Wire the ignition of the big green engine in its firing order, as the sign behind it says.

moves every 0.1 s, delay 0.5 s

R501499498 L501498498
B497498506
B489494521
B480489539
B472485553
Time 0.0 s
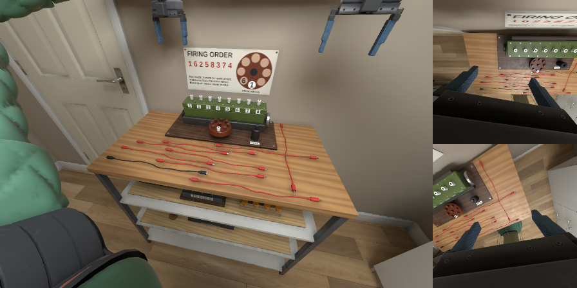C539 R584521375500600500591500458110e649488268 L450523442500600500591500458110e364493352

B470484557
R500498497 L500497497 B471485554
B478488543
B487493524
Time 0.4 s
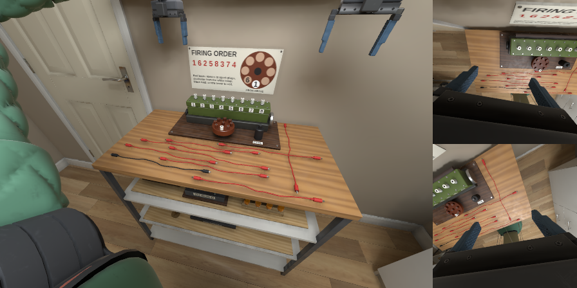C540 R584522375500600499591500458110e648487266 L450523441500600499591500458110e362493350

hold
hold
hold
hold
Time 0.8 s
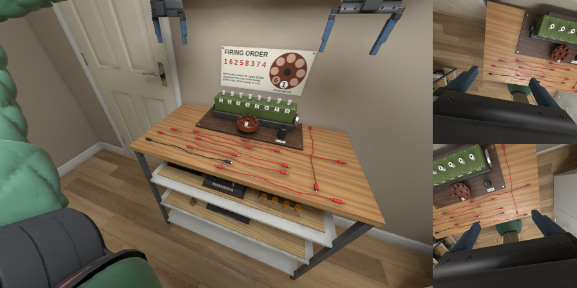C539 R585520375501600500591500458110e650488269 L450522442501600500591500458110e365494353

hold
hold
hold
hold
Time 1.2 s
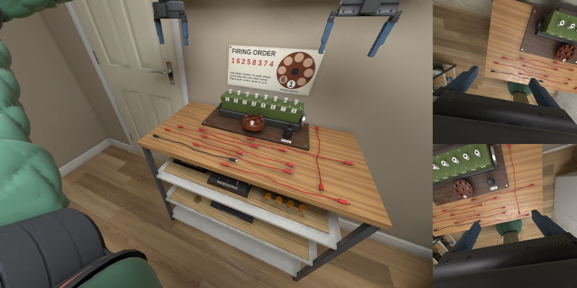C539 R585522376500600499591500458110e648488268 L450523442500600499591500458110e364493351

hold
hold
R496500499500503504500 L501501496500502501500
R492503501500505509491 L504504494500504501490
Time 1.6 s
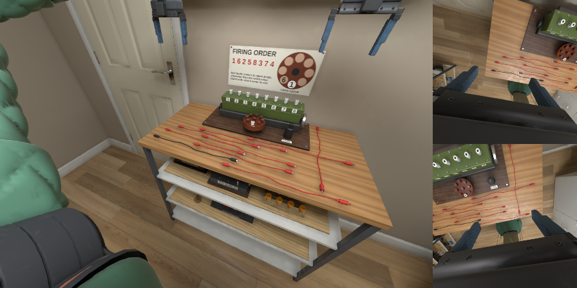C539 R585521375500600500591500458110e649488268 L450522442500600500591500458110e364493352

R490507504499507513500 L507508493500506502500
R488509505498509516483 L508511492499508503481
R485509506498509518500 L508512492499508503500
R484509506497509519492 L507511491499508503490
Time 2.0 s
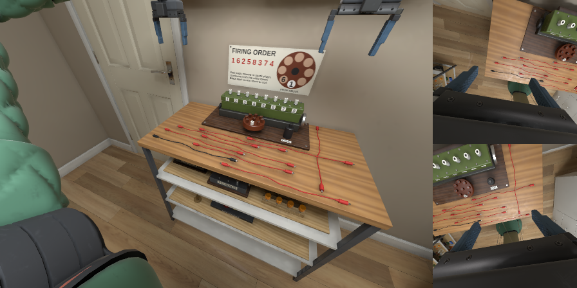C539 R584521376498600500590501457110e649488268 L450523442500600500590500457110e364493352

R483507506498509518500e506521509 L507510491499508503500
R483507507498510517491 L506511491499509503491
R482506508498510517500 L507512490499509503500e510499507
R483506510497511518492 L507512491499508503490
